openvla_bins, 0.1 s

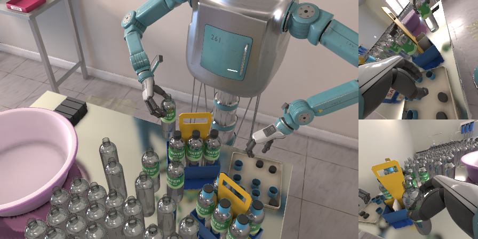R -48 -45 1204, 74 65 18, -41 64 -65, 51, tips 15 14 124, 21 80 125, 4 81 125. L 293 119 1157, -3 71 70, 97 -14 18, 35, tips 16 -22 125, 22 -72 126, 4 -72 125. Base. Camera 1003, 2 -71 -71

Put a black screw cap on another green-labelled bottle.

135 131 131 128 128 128 97 128 128 128 128 128 128 128 128 128 134 129 135 128 124 125 93 128 128 128 128 128 128 128 128 128 128 128 128
